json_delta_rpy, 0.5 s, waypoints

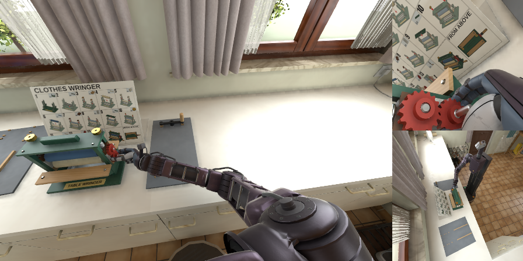R 555 93 84, 33 94 1, 82 -28 -50, 33, tips 13 17 104, 20 62 105, 5 62 105, -9 36 47, -18 35 43. Base. Head -28 46. Camera 122 -42 564, 61 -32 -72, -47 -88 0

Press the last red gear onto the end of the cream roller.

{"arm": {"position": {"x": -2.5, "y": -3.3, "z": 0.2}, "rotation": {"roll": 0.0, "pitch": 0.0, "yaw": 0.1}, "grip": 0.22, "thumb": {"thumb_x": 2.4, "thumb_y": 17.1, "thumb_z": -4.0}, "index": {"index_x": -1.6, "index_y": -9.1, "index_z": -1.9}, "middle": {"middle_x": 0.0, "middle_y": -7.2, "middle_z": -2.0}, "ring": {"ring_x": -0.2, "ring_y": 0.2, "ring_z": -0.3}, "little": {"little_x": 0.4, "little_y": 0.0, "little_z": 0.0}}, "base": {"forward": 0.0, "left": 0.1, "turn_left": 0.0}}
